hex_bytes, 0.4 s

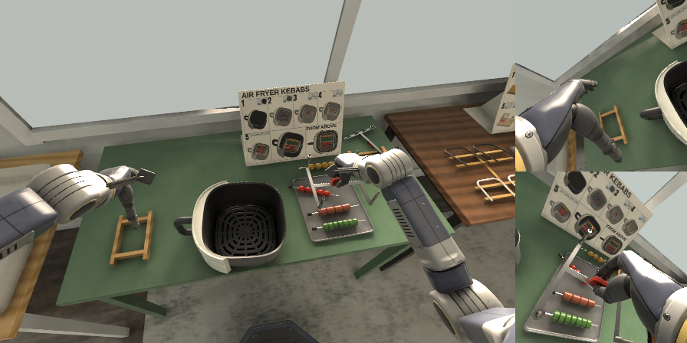R 249 591 409, -1 100 0, -5 0 100, 7, tips 15 35 124, 24 57 126, 6 58 125, -10 42 56, -22 42 51. L -304 500 292, 0 100 0, 31 0 -95, 96, tips 17 30 115, 23 -122 116, 4 -123 122, -14 -122 116, -34 -117 93. Base. Camera 1573, 0 80 60, 100 0 0

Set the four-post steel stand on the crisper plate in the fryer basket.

D356B47997FA7F9807FFF800800800800800800800800800800800800800800800800800800800800800000800800800800800800800800800800800800800800800800800800
